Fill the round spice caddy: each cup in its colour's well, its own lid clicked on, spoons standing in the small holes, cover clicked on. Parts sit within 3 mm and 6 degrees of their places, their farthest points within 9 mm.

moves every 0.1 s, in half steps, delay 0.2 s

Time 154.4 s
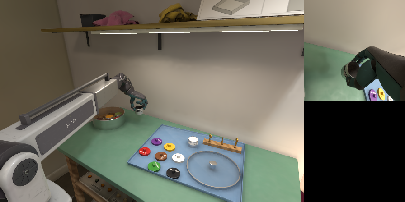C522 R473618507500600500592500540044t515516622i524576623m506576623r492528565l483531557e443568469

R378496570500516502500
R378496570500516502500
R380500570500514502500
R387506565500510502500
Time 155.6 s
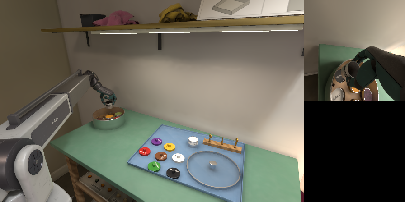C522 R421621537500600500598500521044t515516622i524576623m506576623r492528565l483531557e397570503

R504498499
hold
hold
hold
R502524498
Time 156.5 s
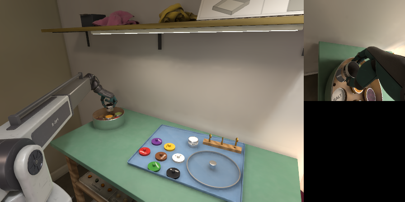C522 R422627537500600500598500521044t515516622i524576623m506576623r492528565l483531557e397575503

R502528498
R500518498
R502516500
R502518500
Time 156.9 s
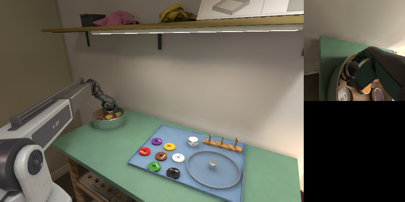C522 R422636537500600500598500521044t515516622i524576623m506576623r492528565l483531557e397583503

R504518501
R502510498
hold
hold
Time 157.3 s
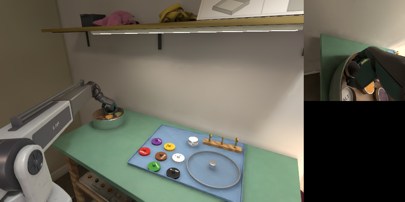C522 R422639537500600500598500521044t515516622i524576623m506576623r492528565l483531557e397586503

hold
R502500500t500509499i499495500m500495499
R502502500t499500500i499500500m500501500r500500501
R502504498t500499500i500501500r500500501
R502504498m500501500r500500499
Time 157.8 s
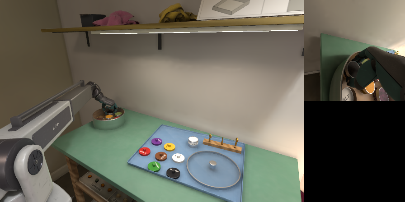C522 R422639537500600500598500521045t515516622i525576623m506576623r492528565l483531557e397586503

Rt500500499i500501500m500501500r500500499
R504498501t500499500i500501500m500502500
R504476501t500495500i500506500m500505500r500500501
R509446495t500491500i500509500m500509500r500500503l500499505
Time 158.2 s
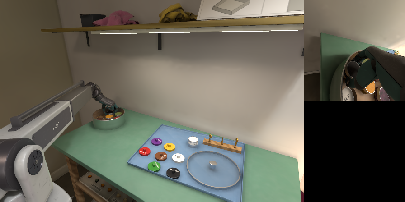C522 R422640536500600500598500521048t515514622i525577623m506577623r492528566l483531557e397587502

R530420479r499502506l499500508
R556412461t500497500r499502506l499500506
R585430442t500502500i499502500r499502506l499502509
R604458429r500502506
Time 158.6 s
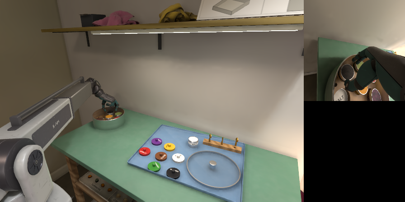C522 R424631535500600500598500521064t515506622i524585623m506585623r492528569l483530561e399579501

R613486423r500501503
R616500421r500501502
R615508423l500501502
R615510423
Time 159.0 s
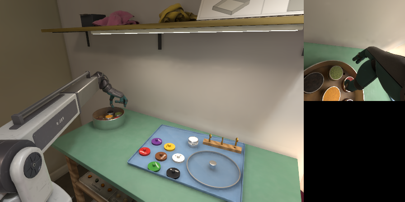C522 R444621521499600500598501521064t515508622i524587623m506587623r491531577l482532569e417570487

R616512421
R616512421
R613512423
R613512423
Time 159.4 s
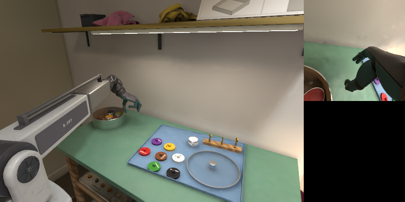C522 R467622505499600500598501521064t515508622i524587623m506587623r491532578l482532570e437572471

R616512421
R616512421
R613512423
R613512423
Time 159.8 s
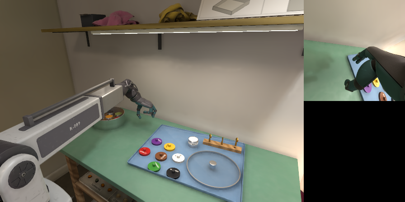C522 R488625490499600500598501521064t515508622i524587623m506587623r491532578l482532570e456574456

R615512423500502498500
R613512423
R613512423
R613510423
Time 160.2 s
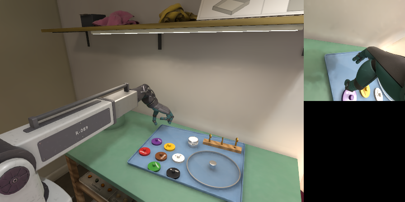C522 R511627474499600500598501521064t515508622i524587623m506587623r491532578l482532570e476576441

R611512424
R606514429
R581514445
R556514461
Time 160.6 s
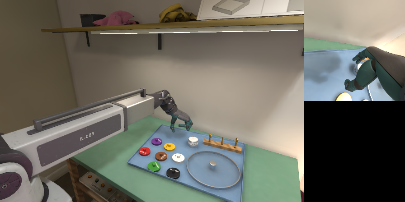C522 R538630455499600500598501521064t515508622i524587623m506587623r491532578l482532570e495578428

R528510481
hold
hold
hold
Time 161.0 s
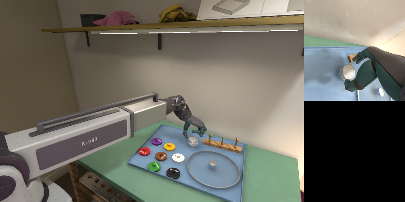C522 R551633446499600500598501521064t515508622i524587623m506587623r491532578l482532570e506580420

hold
hold
R497500504
hold
hold
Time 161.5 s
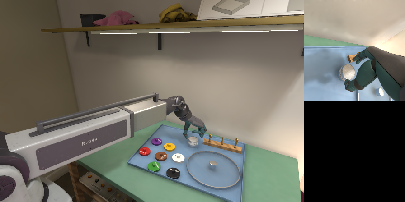C522 R551633446500600500598500521064t515508622i524587623m506587623r491532578l482532570e506580420

hold
R500518502t500503500i500498500m500496500
R500534502t500506500i500495500m500493500
R502536502t500509500i500492500m500490500
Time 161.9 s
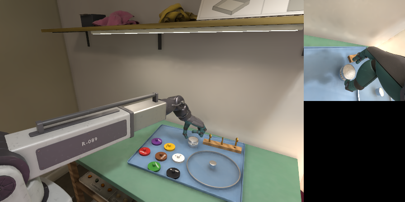C522 R550633447500600500598500521064t515508622i524587623m506587623r491532578l482532570e506580421

R502526502t500510500i500490500m500489500
R500514502i500490500m500495500
R500506502t500495500i500495500m500499500
Rt500502500i500501500m500496499r500499498l501500499
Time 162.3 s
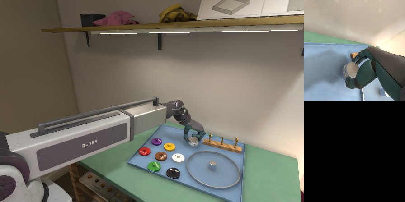C522 R550639447500600500598500521048t515515622i523579623m506578623r491532578l482532570e506586421

Rt501510498i499498500m500492498r500499496l501499496
Rt501516497i499495499m500490497l502499496
Rr500499496l502499496
R500498500t501518496i499490499m499486497r500499496l502500496
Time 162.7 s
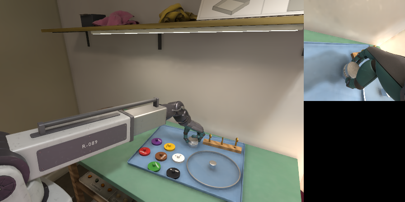C522 R550640447500600500598500521047t515515622i524578623m506576623r491531577l482532569e506586421

R500482500r500499496l501499496
R495460503t500518496r500499496l501499496
R475434514500498500500t500519496i500492499r500499496l501499496
R450420528500496500500
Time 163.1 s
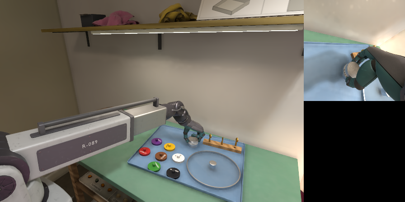C522 R550638447500600500598500521045t516515622i523576623m506575623r492530573l483531563e506585421

R421428545498490500500r500499496l500500498
R398448559498484500500
R387470565500480500500r500500496l500501498
R383484567502476500500
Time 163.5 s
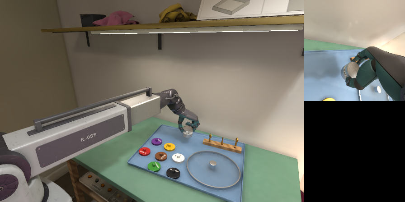C522 R541624452500600500597500524044t515515622i524575623m505575623r492529569l484530559e497573424

R383494567500474502500r500500496
R381496566500474502500
R383498567500476502500
R382498569502476500500
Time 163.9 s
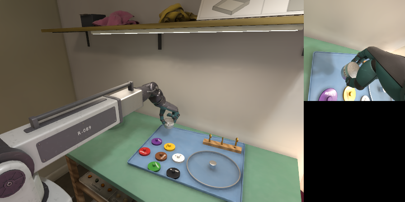C522 R517620465501600500592500539044t515515622i524575623m505575623r492529566l483531557e478570431

R382496569502474502500
R383496567500474502500
R385496567500474502500
R382496569502474502500
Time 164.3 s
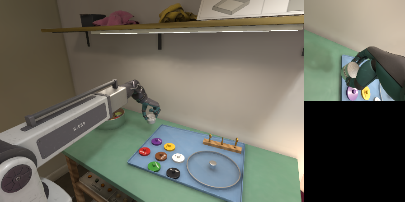C522 R492619479501600500584500555044t515515622i524575623m505575623r492529565l483531556e460569439

R383496567502474502500
R381498566502474500500
R383498567500476500500
R385496567500476502500
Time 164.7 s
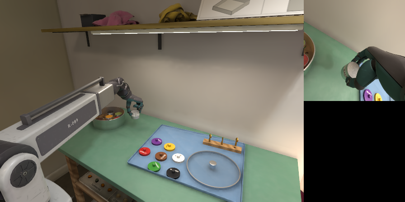C522 R471618491500600500574500567044t515515622i524575623m505575623r492529565l483531556e443568448

R382496569500474502500
R385496567502474502500
R383496567502474502500
R385498565502476502500t499519496m501487497r500500498
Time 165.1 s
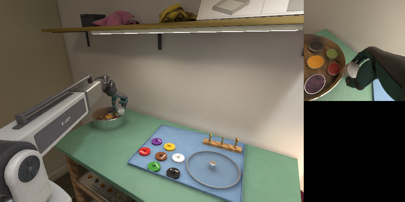C522 R443617507501600499559500581044t515515622i524575623m505575623r492529565l483531556e426567458

R387502563500480502500
R396510559500484502500
R423520545
R454524528502496500500
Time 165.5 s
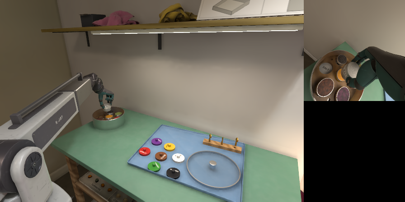C522 R419617520501600500545500589045t514515622i524575623m506575624r492529565l483531556e409567469

R481516513
R495506503
R502502500500500502500
Rt502519496i498493499m500487496
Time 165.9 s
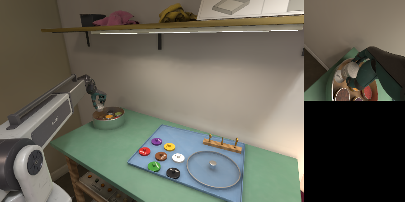C522 R407621527501600500541500591045t514515622i524575623m507575624r492529564l483531556e400570475

hold
hold
hold
R504498499
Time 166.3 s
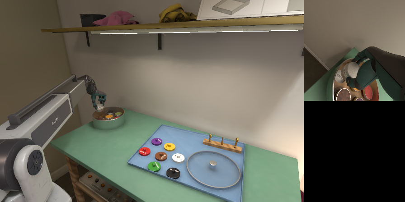C522 R407621527500600500541500591045t515515622i524575623m507575624r492529564l483531556e400571476

R505498497
hold
hold
hold
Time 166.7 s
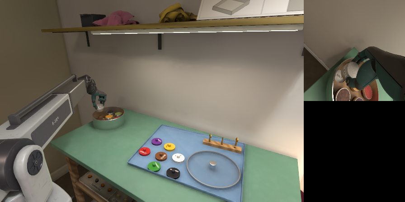C522 R407621527500600500541500591045t515515622i524575623m507575623r492529564l483531556e401571475

R504524503
R505550505
R506564503
R504558501
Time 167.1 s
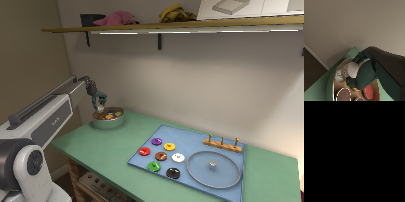C522 R407624527500600500541500591045t515515622i524575623m507575623r492529564l483531556e401572475

R502544498
R502528500
R502518500
R502514500
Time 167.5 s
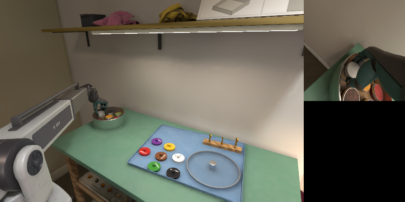C522 R408635527500600500541500591045t515515622i524575623m507575623r492529564l483531556e401582476

R504520501
R502518500
R502510500
hold
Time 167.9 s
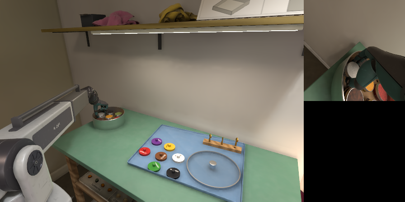C522 R408638527500600500541500591045t516515622i524575623m507574623r492529564l483531556e401585476

hold
R504502501t500515497i499495499m500491497
R504504501t500505499i500498500m500497499r500500499
R502506500t500499500i500501500m500501500r499500500l500500499
Rr499500500l500500499
R502506502t500499500i500501500m500501500r501500500l500500501
Rt500499500r501500500l500500501
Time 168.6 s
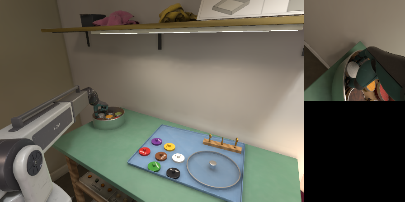C522 R408640527500600500541500591046t516514622i524576623m507576623r492529564l483531556e401587476

R502490500t500497500i500503500m500503500
R504472501t500494499i500507500m500508500r499500503l500500502
R504450501t499492499i500509500m500510500r499499505l500500508
R502438498t499496500r499502509l500499508
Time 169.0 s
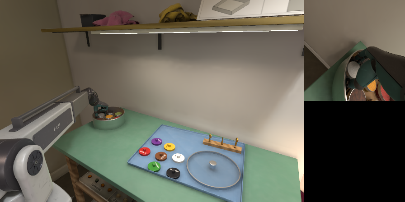C522 R407640527500600500541500591050t516512622i524577623m507577623r493529565l483531556e401587476

R500456498t499500500i500504500l500501507
R502482500r500501504l500501503
Rt500502500r500501503l500501502
Rr500501503l500501502
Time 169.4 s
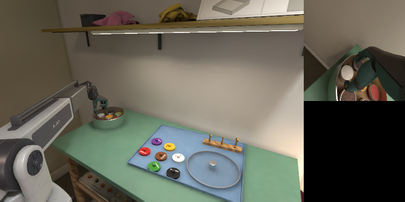C522 R408630527500600500541500591065t515506622i524586623m507587623r492530573l483530564e401578476

R502496498i500497500m499498500r500501503l500501505
R508476491t500503500i500493500m499495500l500501505
R520458479500498500500t500507500i500490500m500491500
R548458448500492500500t500510500i500489500m500489500
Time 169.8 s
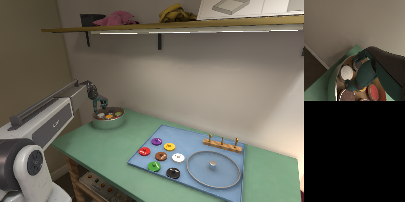C522 R408630527500600500541500591063t515508622i524586623m507587623r492531577l482532567e401578476

R573472418500486500500t500510500i500489500m500489500
R589490398500478500500t500507500i500495500m500494500
R592506394500472500500t500506500i500495500m500494500
R592514394498468500500t500505500
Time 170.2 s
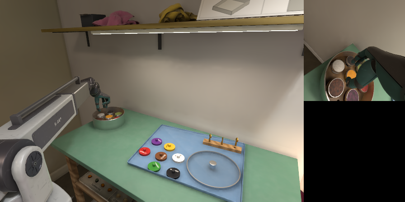C522 R416622517500600500536500593042t515517622i524574623m506575623r492531578l482532570e409571465

R591518396498468500500t500506500
R593518397498470500500t500502499i499496500m500496499r500500499l501500500
R593520397498470500500t499500500i500499500m500499500l500500501
R591520396498468500500t499500500
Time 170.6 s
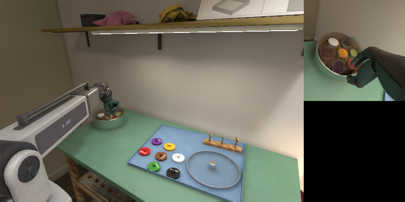C522 R432624498500600500518500598031t515523622i524569623m506569623r492531578l482532570e430573443

R592520394498468500500t500502500
R594518395498468500500i500501500m500501500
R594520395498468500500
R591520396498470498500
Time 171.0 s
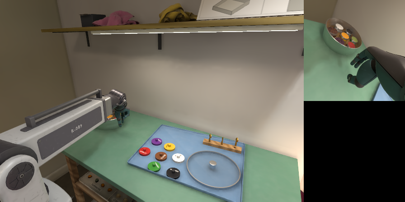C522 R451628476500600500496500600028t515524622i524568623m506568623r492531578l482532570e449576423

R591522396498470498500
R589520400498472500500
R586522405496474499500
R568522425496484499500
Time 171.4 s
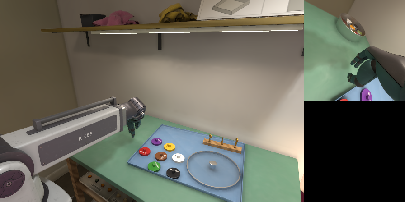C522 R469631454500600501474499597027t515526622i524568623m506569623r492531578l482532571e468580406

R546520449496492499500
R525512476
hold
hold
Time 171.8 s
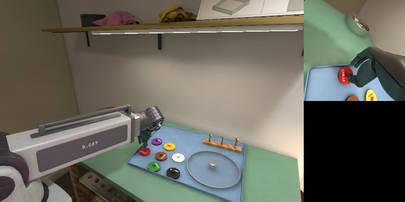C522 R485636435500600501459499591027t515526622i524568623m506569623r492531578l482532571e482583395

hold
hold
hold
R499502504
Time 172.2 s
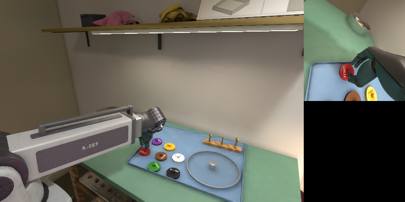C522 R486636434500600500459500591027t515526622i524568623m506569623r492531578l482532571e483583394

hold
R500502502
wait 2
R500514500t500501500i500498500m500498500
R500526500t500504500i500495500m500495500
